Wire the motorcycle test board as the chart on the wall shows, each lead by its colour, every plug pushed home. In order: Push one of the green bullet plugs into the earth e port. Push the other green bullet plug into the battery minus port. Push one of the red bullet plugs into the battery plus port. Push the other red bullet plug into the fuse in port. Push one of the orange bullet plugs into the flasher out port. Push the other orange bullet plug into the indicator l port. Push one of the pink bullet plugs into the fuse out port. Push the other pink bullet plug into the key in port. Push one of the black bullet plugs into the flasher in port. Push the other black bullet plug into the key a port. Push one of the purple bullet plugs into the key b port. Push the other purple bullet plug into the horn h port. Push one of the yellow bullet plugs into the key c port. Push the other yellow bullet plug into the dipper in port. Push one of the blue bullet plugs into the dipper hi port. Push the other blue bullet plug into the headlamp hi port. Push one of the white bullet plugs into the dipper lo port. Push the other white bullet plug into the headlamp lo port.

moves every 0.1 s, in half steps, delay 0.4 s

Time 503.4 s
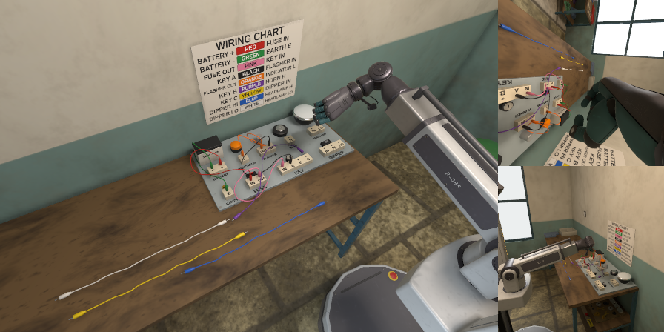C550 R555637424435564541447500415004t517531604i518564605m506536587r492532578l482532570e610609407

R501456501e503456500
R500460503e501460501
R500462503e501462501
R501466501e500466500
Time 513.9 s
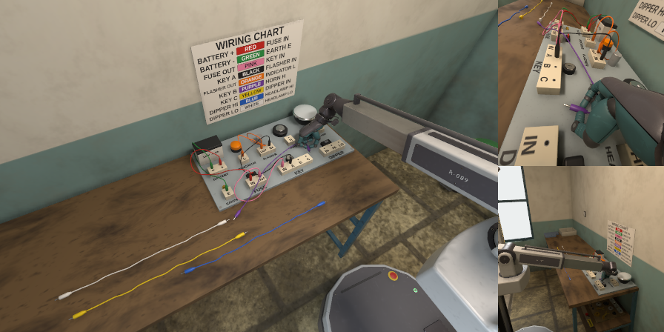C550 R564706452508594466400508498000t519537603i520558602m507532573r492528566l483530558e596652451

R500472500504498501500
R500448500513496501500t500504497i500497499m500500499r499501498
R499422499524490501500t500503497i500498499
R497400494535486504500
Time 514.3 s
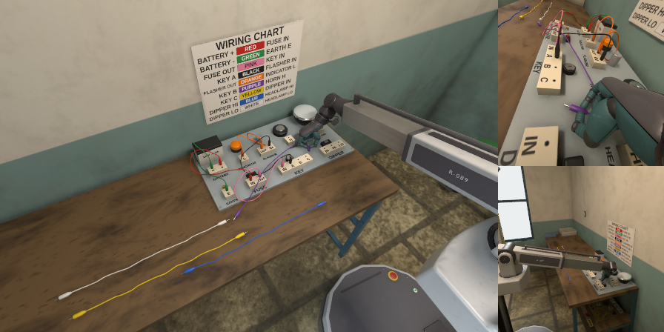C550 R564706452509594466400508498000t518537604i519558603m507533570r492528564l483531557e596652451

R496384493542484506500
R496376493547482507500t500503498r500500499
R496376496545480508500t500504498i501496498
R494376494541478510500t500505497i501495497
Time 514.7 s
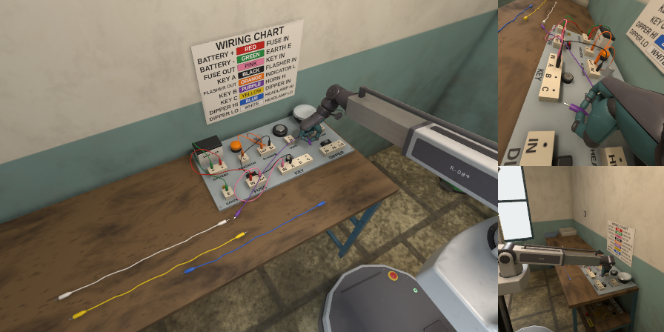C550 R563693452509597479400508494000t518537604i519558603m507533570r492529564l483531556e596641446

R493376493537476511500t500506496i501494496
R493378490534472511500t500507495i501493496
R491376489530468513500t501508495
R486384483528464514500t501509494i502493496
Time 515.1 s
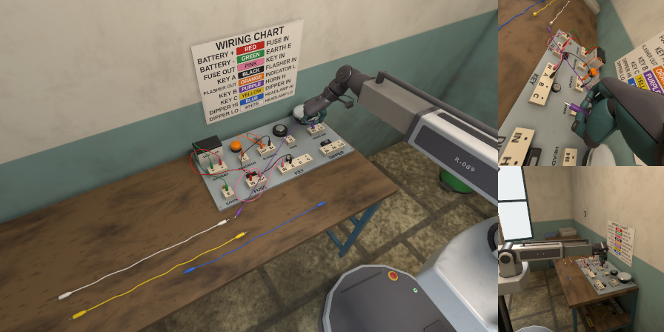C550 R562670451505599510401507485000t518537604i519558603m507533570r492529564l483531556e597617432

R477402475530460518500t501511494i502491495
R466428460527454521500
R457458449524452521500
R453482445521452521500
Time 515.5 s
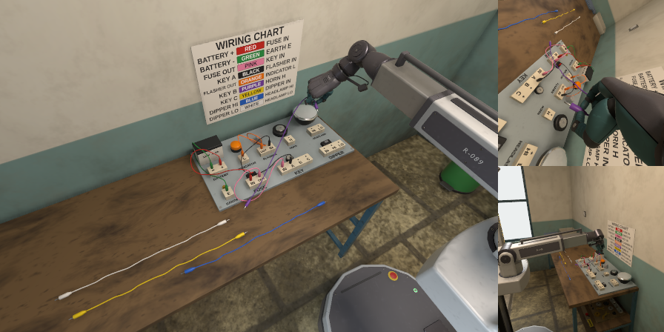C550 R560639449490592537407505464000t519538603i519557602m507532570r492529564l483531556e600596423

R455498446517452523500
R466508460511458520500
R482516479507466516500
R493514493503476511500
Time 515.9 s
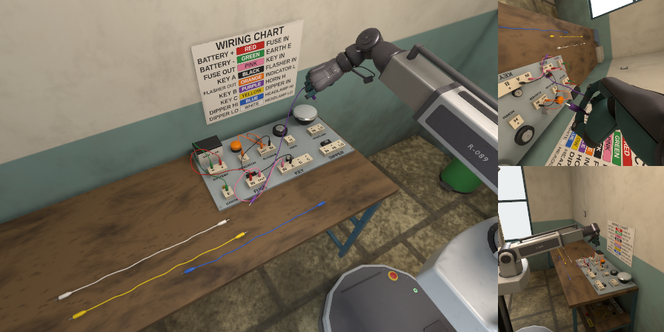C550 R551626440463580547424503436000t519538604i522556602m507532570r492529564l483531556e600587416

R497508500500486506500t501510494i499493497
R500504503t501507496i499496499
Rt501506496i499497499
R501500501500500500500
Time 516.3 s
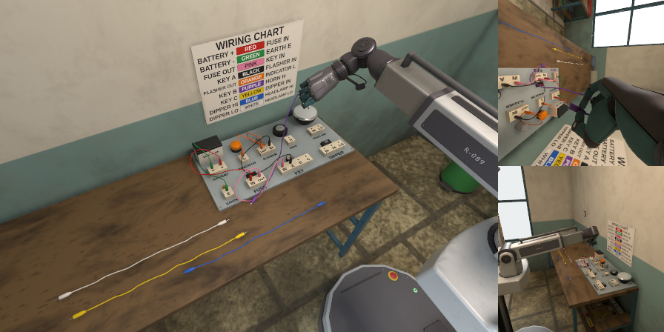C550 R544627432443571541443501418000t519538604i522556602m507532570r492529564l483531556e598592415

R501500501
hold
hold
hold
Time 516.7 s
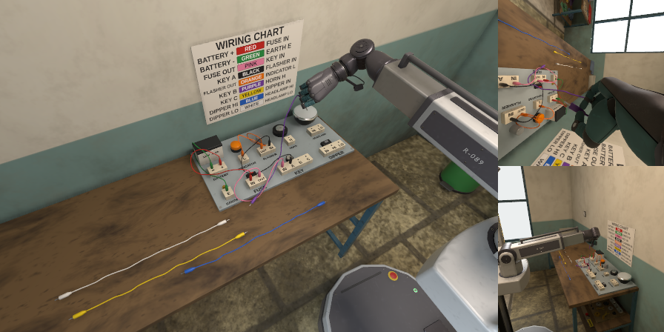C550 R543628432438569538448500415000t519538604i520557603m507532570r492529564l483531556e598594417

R503500503
hold
hold
hold
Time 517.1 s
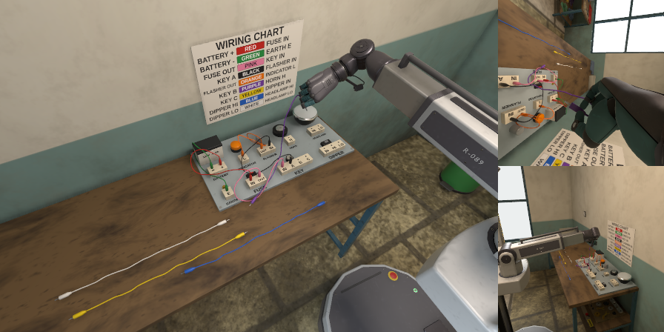C550 R543628432438569538448500415000t519538604i520557603m507532570r492529564l483531556e598594417

R501502501
R501508501
R501518501e501518499
R500528503e500528500
R500536503e500536500
R501542501e501542499
